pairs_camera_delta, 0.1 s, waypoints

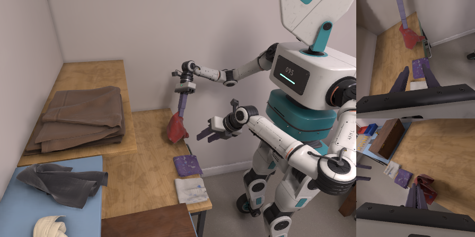R 11 -21 1196, -18 98 -7, -52 -3 85, 2. L 115 86 992, -46 38 80, 89 21 42, 46. Base. Camera 1575, 3 -83 -55

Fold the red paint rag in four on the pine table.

R: position x=-7 y=-26 z=-24 rotation rx=+6.3 ry=-10.6 rz=-1.5 grip=-2 | L: position x=-9 y=-20 z=-16 rotation rx=+2.3 ry=+1.1 rz=+0.3 grip=+6 | base forward=+0 left=+0 turn_left=+0.0
